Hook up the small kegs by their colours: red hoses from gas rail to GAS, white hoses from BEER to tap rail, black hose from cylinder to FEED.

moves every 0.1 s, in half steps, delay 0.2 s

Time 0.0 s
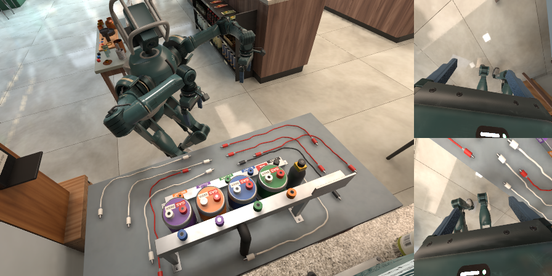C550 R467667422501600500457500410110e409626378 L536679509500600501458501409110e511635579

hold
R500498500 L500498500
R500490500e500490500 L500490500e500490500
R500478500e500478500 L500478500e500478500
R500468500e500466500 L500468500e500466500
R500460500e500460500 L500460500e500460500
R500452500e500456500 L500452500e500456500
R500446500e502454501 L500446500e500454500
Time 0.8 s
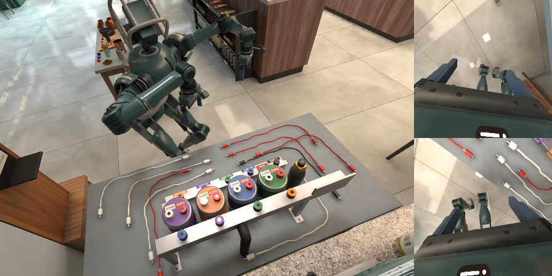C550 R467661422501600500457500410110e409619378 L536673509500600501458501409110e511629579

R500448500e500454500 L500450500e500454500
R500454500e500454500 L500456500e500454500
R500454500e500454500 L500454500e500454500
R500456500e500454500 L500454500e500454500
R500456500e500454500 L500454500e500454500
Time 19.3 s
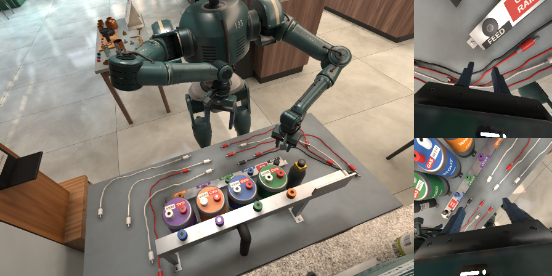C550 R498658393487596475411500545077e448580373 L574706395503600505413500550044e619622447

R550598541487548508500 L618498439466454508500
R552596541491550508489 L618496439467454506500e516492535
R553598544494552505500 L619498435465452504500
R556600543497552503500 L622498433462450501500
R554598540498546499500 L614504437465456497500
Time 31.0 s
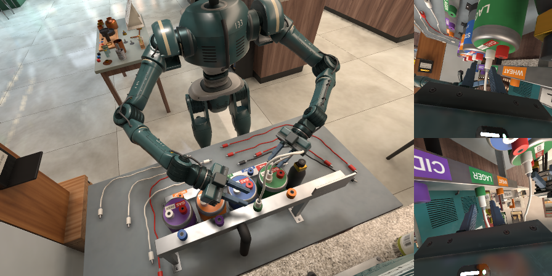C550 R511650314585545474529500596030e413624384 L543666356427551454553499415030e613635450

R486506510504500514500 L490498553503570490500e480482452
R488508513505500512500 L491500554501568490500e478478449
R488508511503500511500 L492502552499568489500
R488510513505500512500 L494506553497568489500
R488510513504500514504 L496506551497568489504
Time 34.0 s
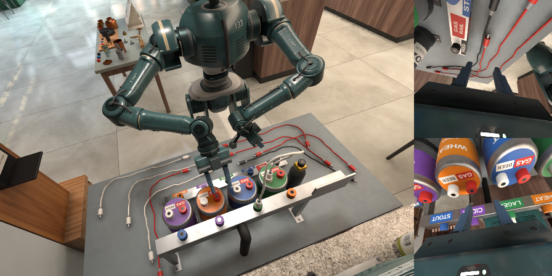C550 R494662327521579442594500534048e411616382 L539690397546587520459500591048e578612410

hold
R500498500
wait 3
B500499500
B500495500
B500491500
B500486501
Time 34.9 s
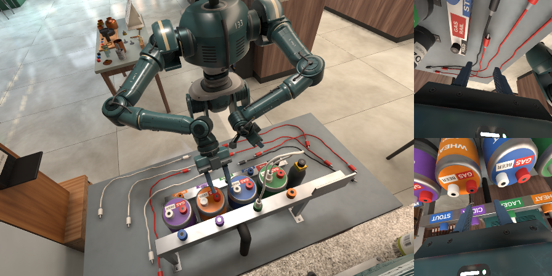C550 R493661327521579442594500534048e411616381 L538690397546587520459500591048e577612410

R500500500 B500481501
B500477501
B500473500
B500470500
B500466501
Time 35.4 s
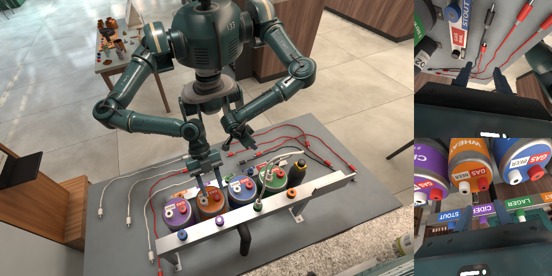C550 R484661324521579442594500534048e401616378 L529690394546587520459500591048e567612407

B500464501
B500463501
B500463501
B501462501
B501462501
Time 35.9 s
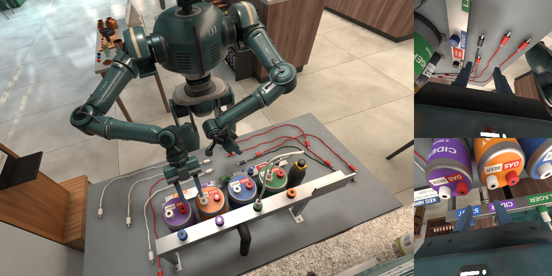C550 R466661318521579442594500534048e383616372 L511690388546587521458500591048e550612402

B500463500
B500464501
B500466501
B500470501
B500473500
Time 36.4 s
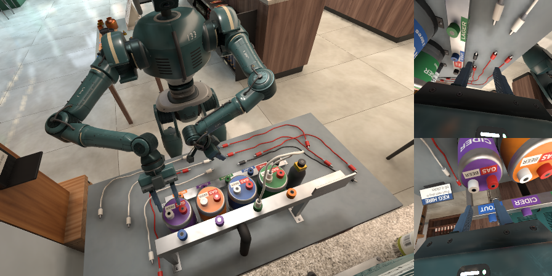C550 R450661312521579442594500535048e368616367 L494690383546587521458500591048e535612397

B500477500
B500481500
B500485501
B500490501
B500495500
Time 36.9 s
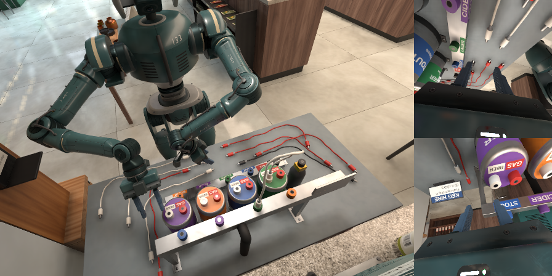C550 R437661308522579442594500535048e354616362 L481690378546586521458500591048e520612393

hold
hold
hold
hold
R496502499 L500502500
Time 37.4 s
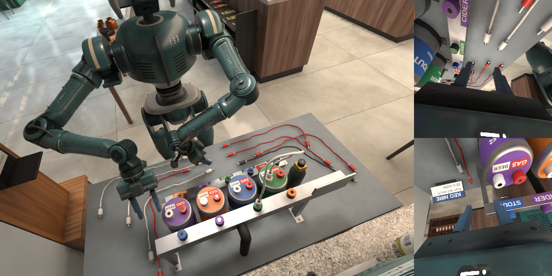C550 R436661308521579442594500535048e353616362 L481690378546587521458500591048e519612392

R484512491 L500508500501500496500
R471528480500502500500 L500518500502500494500
R464552467 L498528499504502493500
R465576459 L500536500505502491500
R471592455500502500500 L500542500503502490500
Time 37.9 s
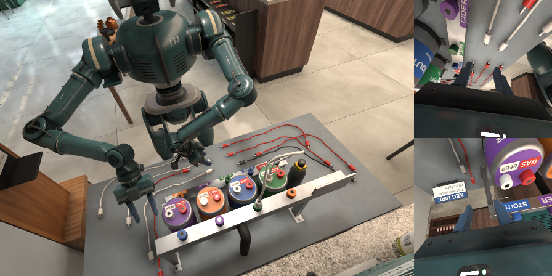C550 R432665305521579442594500534048e351616363 L480692378548585522458500591048e518614392

R477600455 L501542498502500492500
R485602457e525534502 L498540499504500493500
R488604460e534534498 L498540499502502494500
R490598465500502500500 L498536499502502494500
R494590473 L498532499
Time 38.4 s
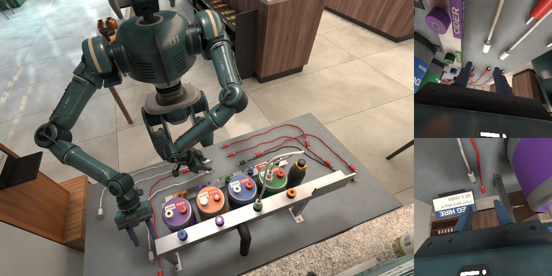C550 R425693292520579442594500533048e356626364 L480704378555580524459500591048e509622392

R497570482 L500524500501500498500
R499548491 L500516500
R499524496
R500508500 L500502500
hold
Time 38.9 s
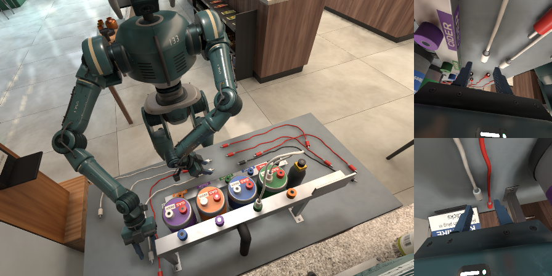C550 R424709288520579442595500532048e363634365 L480710378556579525460500591048e505626393

hold
R496504499500500500490 L500506500500500500491
R494508498500500500477 L500512500501498498480
R492516499500502500500 L500522500
R494524500 L500530500501498498500
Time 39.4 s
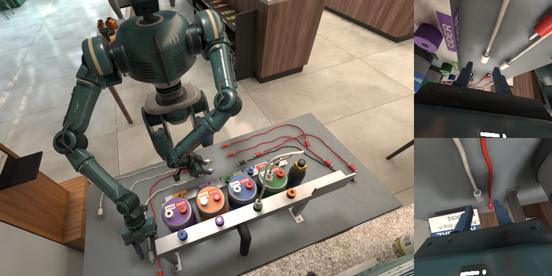C550 R423710288520579442595500532037e363634365 L480711378557578525459500591037e505627394

R496530501 L500534500
R498532499 L499532502
R498520499 L500520500
hold
hold
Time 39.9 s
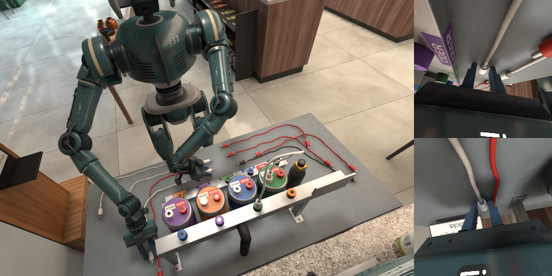C550 R422717288519579442595500532025e366637366 L480718378558577526458500591028e501632395

R500502500500500500475 L500506500499500502472
hold
hold
hold
hold
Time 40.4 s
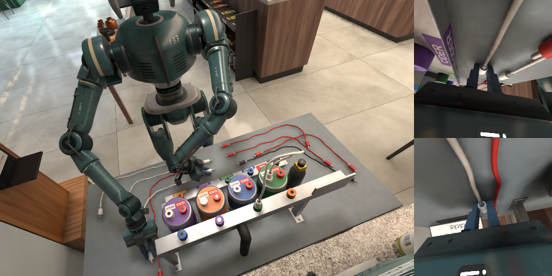C550 R422717288519579441595500532016e366637366 L480718378557578526458501591017e501632395

hold
hold
R501500498
hold
R503500499
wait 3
R497474501502502501500 L501482498
R496448507506506500500 L501458496e519470487
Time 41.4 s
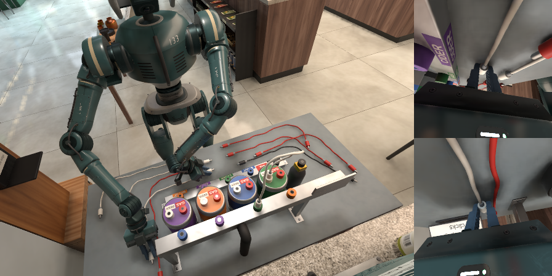C550 R422717288519579441595500532016e366637366 L480718378557578526458501591016e501632395

R489428520516522503500e473458485 L502440486500498500500e518458483
R483424534527538507500 L502438480500494500500e515462486
R483430539535548507500 L500444475499492504500e516466488
R488438538539552504500 L500452475498490508500e521468492
R491442539540554500500 L500454473494488513500e530464493
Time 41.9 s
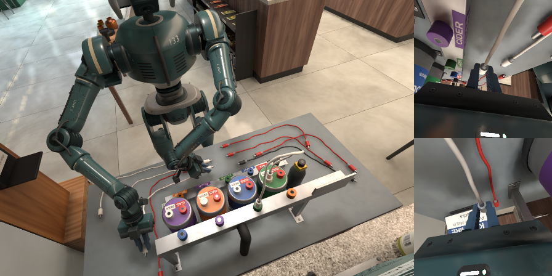C550 R420702293507587450599499513016e361630364 L480705375556578527456501590016e505625393

R494442538539554496500 L502454469490486518500e539464496
R498444539540554492500 L499452464486486523500
R502444539539554490500 L500450462482484528500
R507442538537554485500 L500446456479484531500
R511444537533554481500 L502444450477482532500
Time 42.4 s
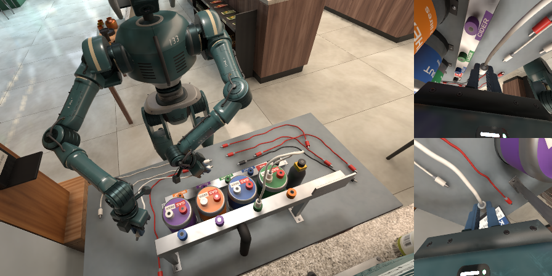C550 R419685304495599487592499460016e365623359 L480692366537590524445500583016e517614392

R514446534532552479500 L501442446475482532500
R519446531531552476500 L502440442472480533500
R524448529528554473500 L505436434470480534500
R530450524524552470500 L509434427467478536500
R536454520521552467500 L511430421464478534500e551480529
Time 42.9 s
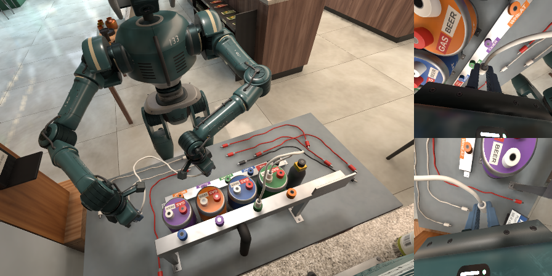C550 R423670313517598513562500422016e362621360 L481676351505600504431500572016e533607397

R541460517517554466500 L513428416459476535500e547486530
R544466512514552464500 L515428410457476534500e539494528
R549472505510552463500 L520430406455476534500e535504528
R551482498507554460500 L523434404452474531500e528508524
R551488493504554461500 L524438407451474528500e521512519
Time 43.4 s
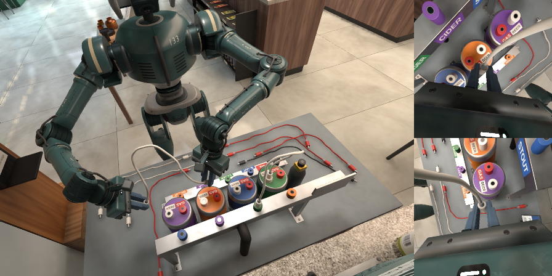C550 R434660317553585509519499402016e354625365 L485657328477592467417500556016e544604405

R550498489500550462500 L523448409451478526500e514518515
R549504486497546465500 L527458412455480523500
R540512486496536473500 L523482430467486517500
R529516488497522484500 L516504451480492508500
R516514495498510493500 L509508473
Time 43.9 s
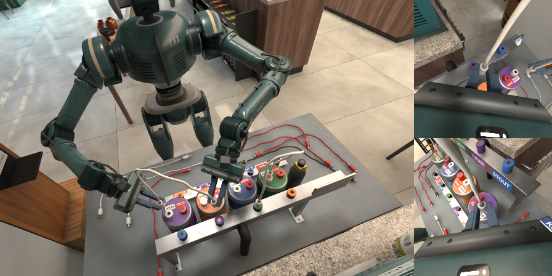C550 R447660314575564481476500403016e349634372 L491645305470565430408499539016e547609408

hold
R500500500500500500500 L500500500498500499500
hold
hold
hold
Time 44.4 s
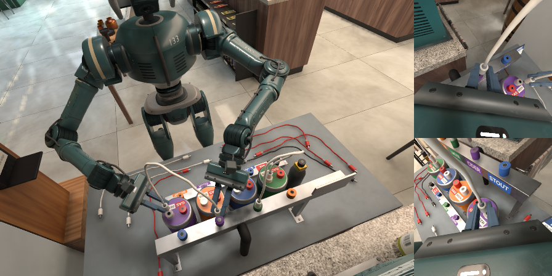C550 R449662313576561478472500404016e349635373 L492646302470561427408500538016e546611407

R501506498501500498500 L501508498
R500512494499500497500 L501516496502500501500
R500516494499500497500 L500520494
R499516496 L499518496
R501514498 L501514498
R501512498 L502510501
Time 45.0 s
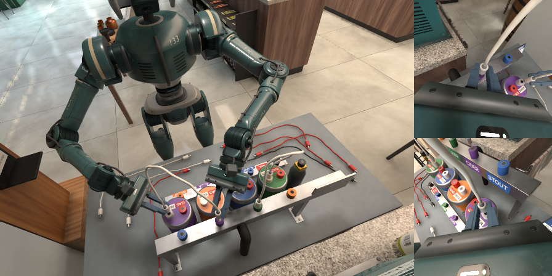C550 R449664312577560477472500404016e350637374 L492649301470562427408500538016e545612407

R500510500 L500510500
R500510500 L500512500
R500512500 L500512500
R500518500 L500514500
R500526500503500503500 L500524500504500499500
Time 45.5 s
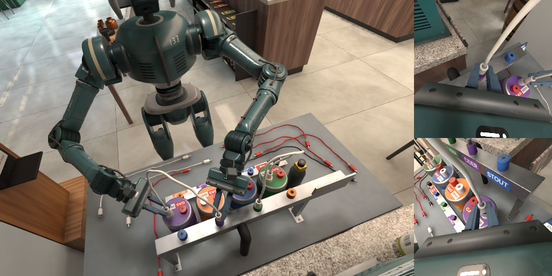C550 R449667312577560477472500404016e351638374 L492652301470562427408500538016e545614407

R500536500504500506500 L503534499507500498500
R500538500504500506500 L503542499509498497500
R498542499504500506500 L503546499511498497500
R498550499508500509500 L504558499
R497558501509500511500 L504566499513500498500e491506495
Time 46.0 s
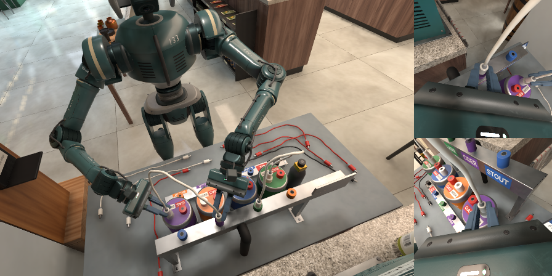C550 R448669312577560477472500404016e351639374 L492653301470561427407500538016e543615406

R497562501 L504570499516500497500e488508492
R497562501509498511500 L504566499
L506566500
hold
hold
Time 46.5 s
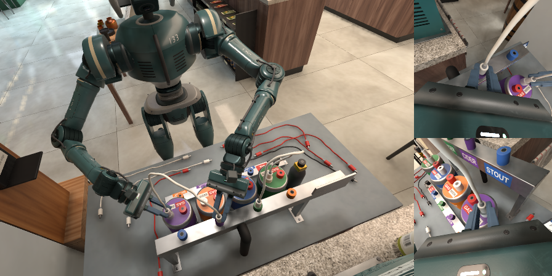C550 R448670312577560477472500404016e352639374 L492655301470561427408500538016e543615406

R498540499506500508500 L504548501512498495500
R500526500504500506500 L502530501507500498500
R501510498501500503500 L500512500504500499500
R503498499500500500500 L500498500500500500500
R503494499 L498496499
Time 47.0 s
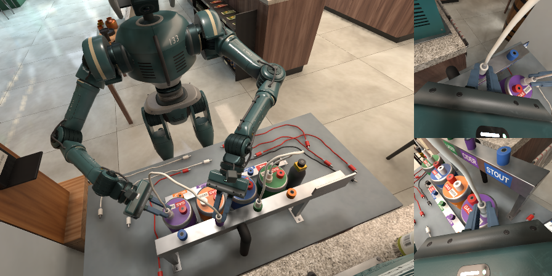C550 R448670312577559477472500404016e351639375 L492655301470561427407500538016e544615407

hold
R503494499498500499500 L497494501
hold
hold
R503494499499500497514 L497494501500500500514
hold
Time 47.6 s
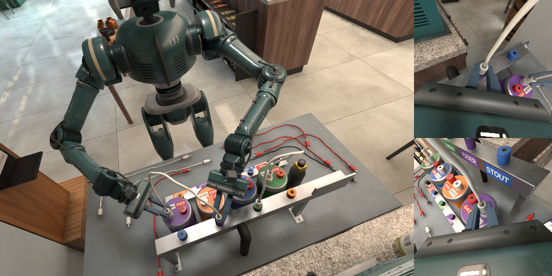C550 R448670312577560477472500404016e351639375 L492655301470561427407500538016e544615407

L499498502
hold
hold
hold
hold
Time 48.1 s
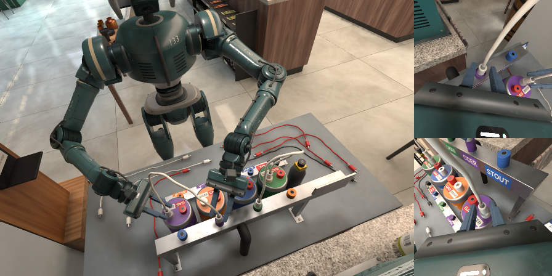C550 R449669312577559477472500404030e351639375 L492654301470561427407500538030e544614407

hold
hold
hold
L502502501
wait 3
R479484506 L508484520
R455470515499498502500 L515470538
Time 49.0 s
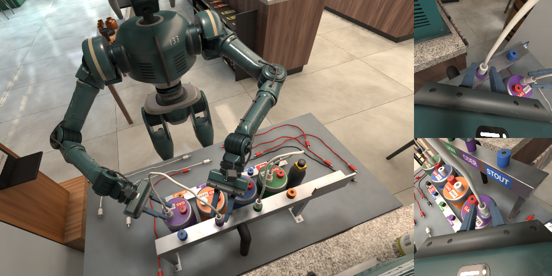C550 R449669312577559477472500404030e351639375 L492654301470561427407500538030e544614407

R434466529501482504500 L514472540500502500500
R428474542501462509500 L505488529502502501500
R436492542501448511500 L500502519504502499500
R451508541500438513500 L498506518505502497500
R464516539501434511500 L498510518505504497500
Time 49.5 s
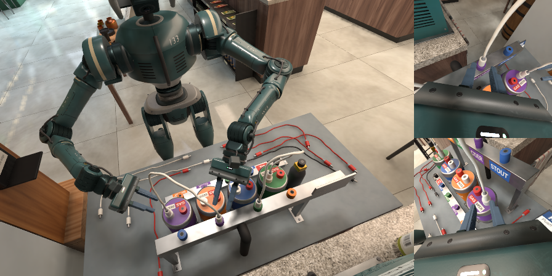C550 R437663317577562487484499401030e341633378 L495650308470562427408500538030e551613412

R470518534499434510500 L498510518505504497500
R471522531497434510500 L496510518507504498500
R472524529495434509500 L496510518508504496500
R472524527495434509500 L496512520508506496500
R471524524493436508500 L498512520508506496500e504490501
